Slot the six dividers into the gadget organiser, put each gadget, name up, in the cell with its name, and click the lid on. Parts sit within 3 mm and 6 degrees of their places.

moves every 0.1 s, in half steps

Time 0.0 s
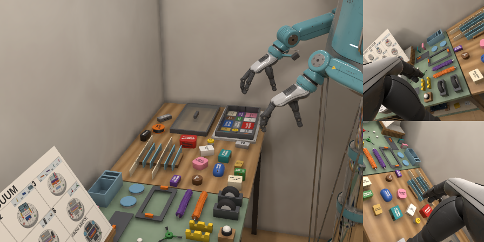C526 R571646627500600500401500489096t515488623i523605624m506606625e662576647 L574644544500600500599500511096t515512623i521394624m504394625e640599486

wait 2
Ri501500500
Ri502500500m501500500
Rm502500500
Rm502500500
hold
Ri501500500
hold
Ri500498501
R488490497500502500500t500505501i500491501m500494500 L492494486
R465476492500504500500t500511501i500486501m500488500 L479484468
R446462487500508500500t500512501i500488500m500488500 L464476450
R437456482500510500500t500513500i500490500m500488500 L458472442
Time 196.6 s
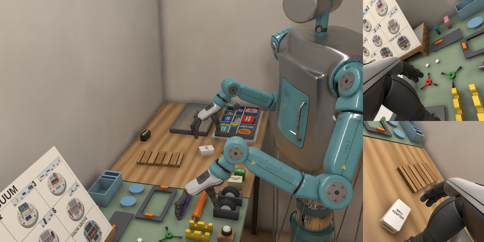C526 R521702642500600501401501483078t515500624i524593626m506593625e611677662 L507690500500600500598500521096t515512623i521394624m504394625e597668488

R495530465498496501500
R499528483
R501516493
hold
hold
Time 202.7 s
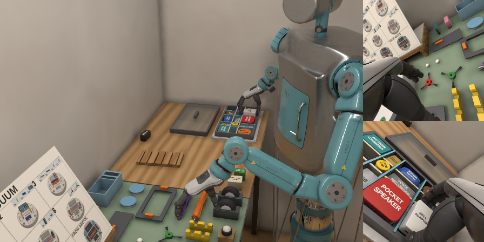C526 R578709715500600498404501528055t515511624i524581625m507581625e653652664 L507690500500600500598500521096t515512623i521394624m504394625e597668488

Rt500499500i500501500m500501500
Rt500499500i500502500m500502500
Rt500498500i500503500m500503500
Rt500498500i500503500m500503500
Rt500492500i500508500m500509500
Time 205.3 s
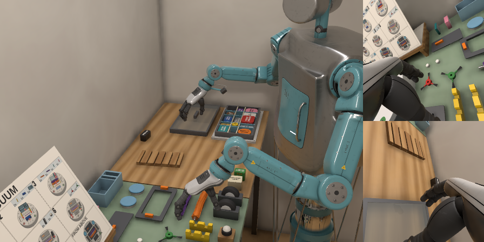C526 R505702692489598519415501447078t515500625i524594626m507593625e603656697 L507690500500600500598500521096t515512623i521394624m504394625e597668488

R394500465508464507500e394494504
R394498465508464507500e394494493
R394500465506464508500
R394500465506464508500
R396502464504464509500
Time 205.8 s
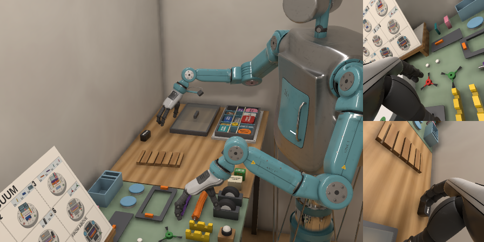C526 R477702683477595520437501422078t515500625i524594626m507593625e574654695 L507690500500600500598500521096t515512623i521394624m504394625e597668488

R395502462505464511500
R403502465504466509500
R418504469503472507500
R439514477502480505500
R463528486502490504500
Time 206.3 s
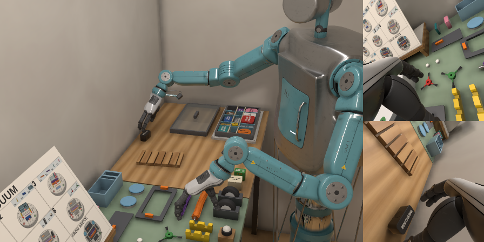C526 R455704676467593516458500409078t515500625i524594626m507593625e548649680 L507690500500600500598500521096t515512623i521394624m504394625e597668488

R481528493
R494516496501500502500
hold
hold
hold
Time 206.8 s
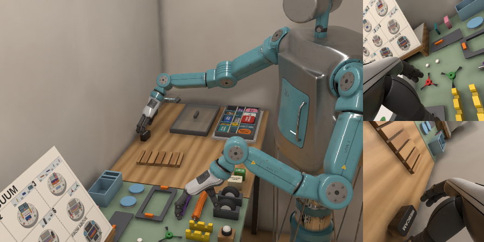C526 R454707675466593516459500409078t515500625i524594626m507593625e545648677 L507690500500600500598500521096t515512623i521394624m504394625e597668488

R500512500t500504500i500496500m500495500
R500524500
R499532498t500504500i500496500m500495500
R500532500500502500500t500504500i500496500m500495500
R498526501t500504500i500496500m500495500
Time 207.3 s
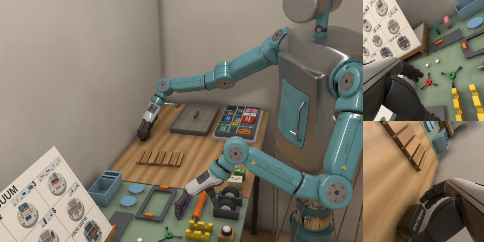C526 R454713675466593516458500409067t515505625i524588625m507586625e543648674 L507690500500600500598500521096t515512623i521394624m504394625e597668488

R500520500t500504500i500495500m500495500
R500512500t500504500i500495500m500495500
Rt500504500i500495500m500495500
Rt500504500i500495500m500495500
Rt500499500i500495500m500499500
Ri500495500
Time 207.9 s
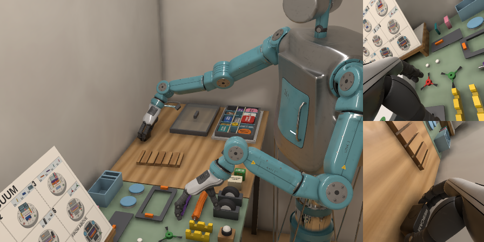C526 R454716675466593516458500409056t515509625i524580626m506580626e541647672 L507690500500600500598500521096t515512623i521394624m504394625e597668488

Rt500504500i500499500m500498500
Rt500510500i500499500m500496499
R500498500t501514499i499497499m500494498
R500484500t501512499
R501468502i499494499m500493499
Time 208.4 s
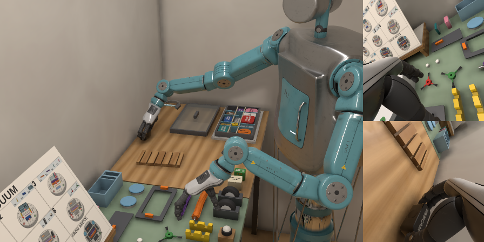C526 R454713675466593516458500409054t515510624i524580625m507580625e542647673 L507690500500600500598500521096t515512623i521394624m504394625e597668488

R503452501
R512446501
R540448502498498501500
R571458501498496501500
R595474501500494500500
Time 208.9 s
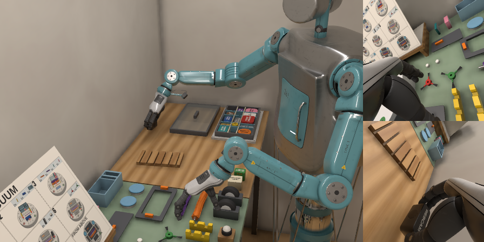C526 R464701675466593516459500409054t516510624i524579625m507579625e555652684 L507690500500600500598500521096t515512623i521394624m504394625e597668488

R606488501500494500500
R609498499497494499500
R608500502497494499500
R608502502
R608502502500496500500e602496526
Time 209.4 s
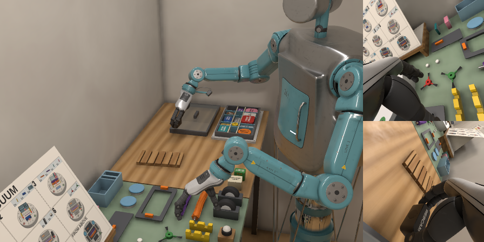C526 R493700675465593514463500407054t516510624i524579625m507579625e583653699 L507690500500600500598500521096t515512623i521394624m504394625e597668488

R608502502500494500500
R606500502499494498500
R606500502499494498500
R607502504t499512499i500495500m500494499
R609502503500496500500
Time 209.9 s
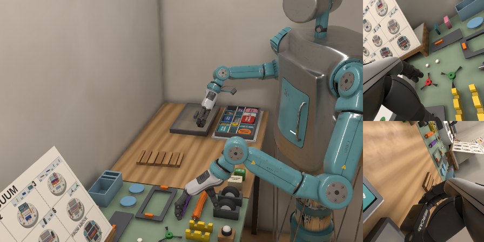C526 R521700675464593512468500405054t515510624i524580625m507579625e611651700 L507690500500600500598500521096t515512623i521394624m504394625e597668488

R608502502500494500500
R606502502
R602502502499496498500
R587502502499496498500
R572506503e562494457
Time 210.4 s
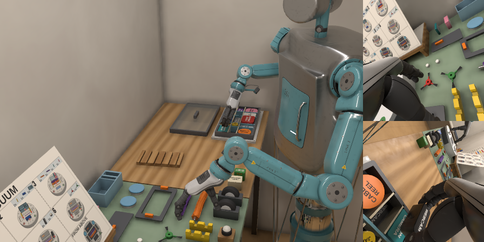C526 R547700675464593510472500404054t515510624i524579625m507579626e636645692 L507690500500600500598500521096t515512623i521394624m504394625e597668488

R554512502502498499500e545514449
R538518501e530514460
R520514500
hold
Rt501511500
